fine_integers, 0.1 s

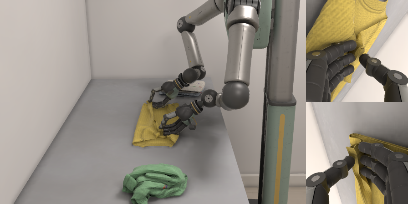R 481 -151 35, 81 6 -58, -58 -3 -82, 7, tips 0 -12 144, 23 12 146, 0 13 147, -23 12 147. L 386 198 43, 82 7 -56, 48 44 76, 6, tips 0 13 145, 23 -10 146, 0 -11 147, -23 -11 147. Base. Camera 200 1886 763, 13 -93 -33, -99 -13 -3
48050,-15128,3538,-16895,15781,-8071,748,0,-1248,14424,2303,1167,14642,0,1270,14697,-2303,1190,14657,38562,19801,4275,11612,19359,6922,610,0,1271,14498,2303,-1033,14640,0,-1109,14661,-2303,-1054,14651,0,0,0

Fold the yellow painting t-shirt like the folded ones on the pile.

47936,-15050,3736,-16914,15776,-8059,1343,0,-1682,14477,2303,1523,14635,0,1523,14681,-2303,1553,14652,38450,19796,4403,11618,19355,6937,1048,0,1540,14537,2303,-1318,14669,0,-1383,14669,-2303,-1336,14678,21,0,0
